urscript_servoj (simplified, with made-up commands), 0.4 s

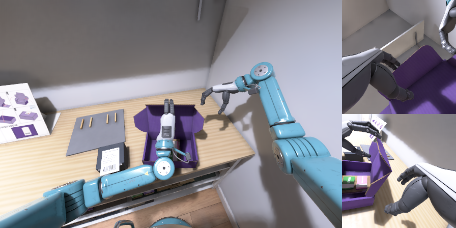R joints 54 21 -14 68 69 -93 -30, 558 -186 1032, -22 28 -93, 61 79 9, 72, tips 15 3 124, 21 90 126, 4 90 125. L joints 33 14 -74 100 -78 -73 91, 504 6 1051, 96 0 -30, -30 0 -96, 76, tips 15 -3 124, 21 -95 125, 4 -92 125. Torso joints 370. Base. Head 0 46. Camera 128 0 1428, 70 0 -72, 0 -100 0
right: servoj([0.9483, 0.3618, -0.2400, 1.1925, 1.2088, -1.6293, -0.5295])
right: rq_move(64)
right: set_thumb([0.015, 0.003, 0.124])
right: set_index([0.021, 0.090, 0.126])
right: set_middle([0.004, 0.090, 0.125])
left: servoj([0.5746, 0.2454, -1.2859, 1.7524, -1.3644, -1.2809, 1.5839])
left: rq_move(53)
left: set_thumb([0.015, -0.003, 0.124])
left: set_index([0.021, -0.095, 0.125])
left: set_middle([0.004, -0.092, 0.125])
set_torso([0.370])
set_base([0.000, 0.000, 0.0000])
set_head([0.0005, 0.8016])

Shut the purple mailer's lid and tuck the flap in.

right: servoj([0.9498, 0.3616, -0.2405, 1.1938, 1.2082, -1.6302, -0.5276])
right: rq_move(65)
right: set_thumb([0.015, 0.004, 0.124])
right: set_index([0.021, 0.091, 0.126])
right: set_middle([0.004, 0.091, 0.125])
left: servoj([0.3262, 0.1591, -1.0072, 1.7987, -1.5371, -1.0025, 1.5222])
left: rq_move(41)
left: set_thumb([0.015, -0.002, 0.124])
left: set_index([0.021, -0.094, 0.125])
left: set_middle([0.004, -0.093, 0.125])
set_base([0.000, 0.000, 0.0001])
